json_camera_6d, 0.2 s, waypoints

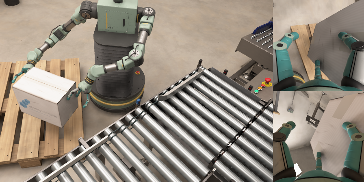R -797 -62 1684, -6 84 -54, 100 7 -1, 136, tips 0 -75 146, 65 40 146, -65 40 145. L -401 60 1591, -57 79 23, -58 -18 -80, 120, tips 0 67 147, 57 -33 147, -59 -39 146. Camera 1788, 9 -68 -73
{"right": {"position": [-0.797, -0.062, 1.684], "rotation": [-0.035, 0.537, 0.843, 0.997, 0.073, -0.005], "gripper": 0.136, "thumb": [0.000, -0.075, 0.146], "index": [0.065, 0.040, 0.146], "middle": [-0.065, 0.040, 0.145]}, "left": {"position": [-0.401, 0.060, 1.591], "rotation": [0.587, 0.585, -0.559, -0.576, -0.183, -0.797], "gripper": 0.120, "thumb": [0.000, 0.067, 0.147], "index": [0.057, -0.033, 0.147], "middle": [-0.059, -0.039, 0.146]}}

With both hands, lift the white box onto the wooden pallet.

{"right": {"position": [-0.778, -0.055, 1.743], "rotation": [-0.024, 0.562, 0.827, 0.996, 0.084, -0.028], "gripper": 0.142, "thumb": [0.000, -0.075, 0.146], "index": [0.054, 0.060, 0.143], "middle": [-0.078, 0.071, 0.130]}, "left": {"position": [-0.428, 0.062, 1.649], "rotation": [0.519, 0.631, -0.576, -0.584, -0.231, -0.778], "gripper": 0.101, "thumb": [0.000, 0.061, 0.147], "index": [0.050, -0.029, 0.148], "middle": [-0.050, -0.028, 0.148]}}
